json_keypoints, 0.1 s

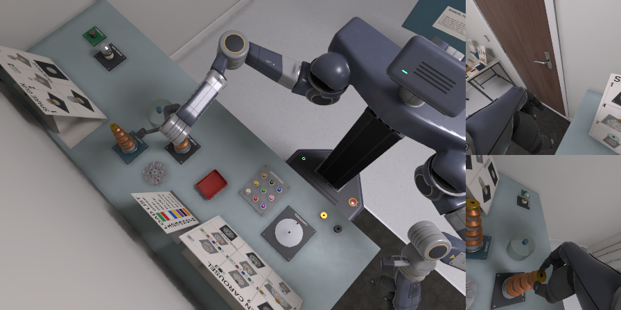R 469 -508 214, 0 0 -100, -52 -85 0, 12, tips 15 27 124, 15 63 126, 7 45 63, -10 42 56, -22 42 51. L 442 290 325, 29 -18 -94, -54 -84 0, 32, tips 16 -14 124, 15 -79 125, 6 -43 74, -10 -40 66, -21 -39 59. Base. Camera 671 -17 1300, -23 -24 -94, -71 70 0
{"right": {"points": [468.7, -508.0, 334.3, 477.3, -494.2, 214.3, 460.7, -521.4, 214.2], "thumb": [15.4, 27.0, 124.5], "index": [15.5, 63.0, 125.7], "middle": [6.5, 44.9, 63.1], "ring": [-10.2, 42.4, 56.0], "little": [-21.8, 41.7, 50.9]}, "left": {"points": [407.3, 311.9, 437.6, 428.2, 267.8, 324.9, 456.7, 311.8, 325.2], "thumb": [15.5, -13.8, 124.0], "index": [14.6, -79.1, 125.2], "middle": [6.0, -43.5, 74.2], "ring": [-9.8, -40.2, 66.1], "little": [-21.3, -38.7, 59.4]}, "base": [0.0, 0.0, 0.000]}

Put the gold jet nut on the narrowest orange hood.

{"right": {"points": [469.2, -507.8, 333.8, 474.4, -498.8, 213.8, 464.5, -516.2, 213.7], "thumb": [15.9, 29.0, 124.0], "index": [16.0, 60.0, 125.2], "middle": [6.5, 44.6, 64.3], "ring": [-10.4, 42.1, 57.9], "little": [-20.8, 40.7, 52.9]}, "left": {"points": [407.7, 312.3, 437.5, 428.7, 268.2, 324.8, 457.0, 312.0, 325.0], "thumb": [15.6, -13.9, 124.0], "index": [14.6, -79.2, 125.2], "middle": [6.2, -43.3, 73.7], "ring": [-9.8, -40.2, 65.9], "little": [-20.6, -39.0, 59.3]}}
